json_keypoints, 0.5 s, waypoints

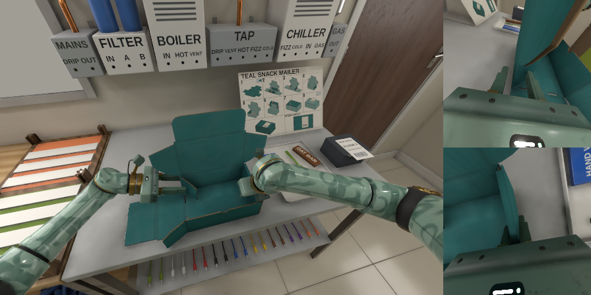R 485 -196 809, 42 0 -91, 2 -100 1, 9. L 549 25 833, 0 -95 -32, -100 0 0, 38. Base. Head -14 42. Camera 174 -21 1314, 72 -18 -67, -24 -97 0
{"right": {"points": [434.2, -196.4, 917.8, 484.6, -181.6, 809.0, 485.1, -210.6, 809.2]}, "left": {"points": [548.5, 138.4, 871.2, 519.5, 24.6, 833.1, 577.7, 24.6, 833.1]}, "base": [0.0, 0.0, 0.000], "head": [-0.243, 0.735]}

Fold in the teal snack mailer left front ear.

{"right": {"points": [432.8, -196.1, 912.7, 485.7, -186.5, 804.9, 486.0, -206.4, 805.1]}, "left": {"points": [485.6, 215.5, 871.1, 444.2, 101.8, 833.2, 526.2, 101.6, 833.0]}}
